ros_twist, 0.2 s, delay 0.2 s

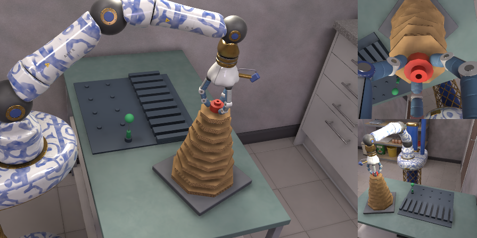R 634 -88 323, 0 0 -100, -87 -49 0, 37, tips 0 -25 146, 24 14 147, -23 12 146. Base. Camera 43 -947 1091, 37 68 -63, 91 -39 11

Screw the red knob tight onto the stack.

twist: {linear: {x: -0.001, y: -0.003, z: -0.001}, angular: {x: 0.00, y: 0.00, z: -1.60}}
gripper: {position: 0.022}
thumb: {thumb_x: 0.000, thumb_y: -0.016, thumb_z: 0.008}
index: {index_x: 0.031, index_y: 0.014, index_z: 0.012}
middle: {middle_x: -0.032, middle_y: 0.016, middle_z: 0.014}
cmd_vel: {linear: {x: 0.000, y: 0.000}, angular: {z: 0.00}}
